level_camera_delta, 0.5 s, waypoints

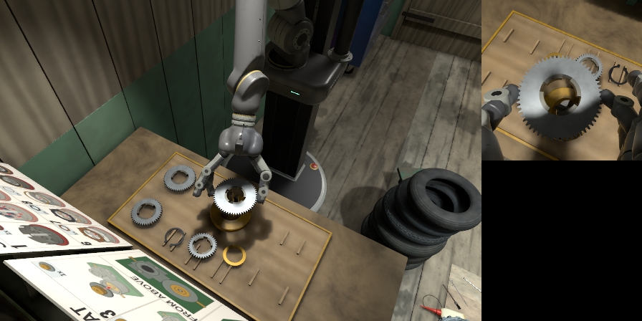R -3 704 469, -11 77 -63, -99 -1 15, 108, tips 0 -69 176, 30 94 176, 0 62 178, -30 95 177. Camera 861, 1 77 63, 100 -2 0

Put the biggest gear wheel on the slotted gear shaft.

R489505527501505499485t500523500i500500500m500466497r500500500
